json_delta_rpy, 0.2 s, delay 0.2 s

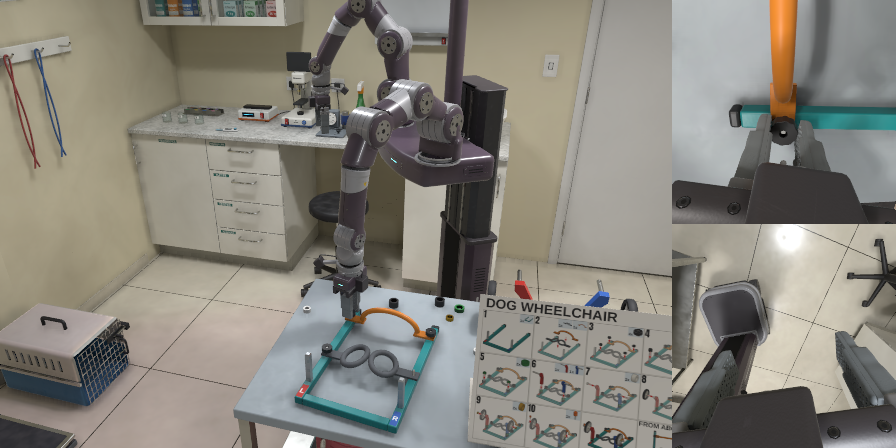R 278 -387 334, 0 0 -100, 0 -100 0, 94. L 368 384 49, 0 0 -100, 72 69 0, 25. Base. Camera 653 1548 898, -19 -88 -44, -97 22 -2

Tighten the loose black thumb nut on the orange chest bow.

{"left": {"rotation": {"roll": -0.1, "pitch": -0.1, "yaw": -25.3}, "grip": 0.00}}
